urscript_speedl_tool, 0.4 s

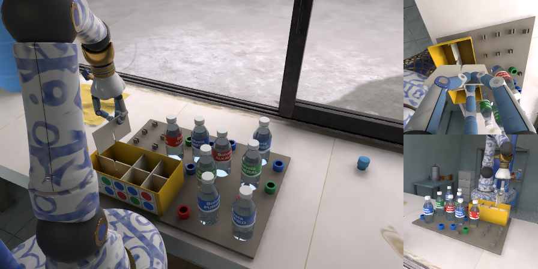R -264 533 737, 0 100 1, 92 -1 40, 0, tips 0 -7 146, 6 3 146, -9 5 146. Base. Camera 748, -2 63 78, 100 3 0

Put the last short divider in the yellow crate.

speedl(in_tool([-0.036, -0.048, 0.034, 0.00, 0.00, -0.43]), a=5)
rq_move(255)
set_thumb([0.000, 0.000, 0.000])
set_index([0.000, 0.000, 0.000])
set_middle([0.000, 0.000, 0.000])
set_base([0.000, 0.000, 0.000])
